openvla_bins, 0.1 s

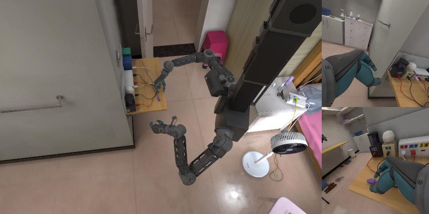R 0 -132 1805, 18 96 22, -97 21 -13, 14, tips 15 26 124, 15 67 126, 6 44 75, -10 40 66. L -40 103 1495, -25 -32 92, 95 -27 16, 14, tips 16 -26 125, 15 -68 125, 6 -44 74, -10 -40 66. Base. Camera 2357, 1 -50 -87

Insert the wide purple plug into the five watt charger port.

124 135 128 128 128 128 41 128 128 128 128 128 128 128 128 128 128 128 128 128 128 128 128 128 128 38 128 128 128 128 128 128 128 128 128 128 128 128 128 128 128
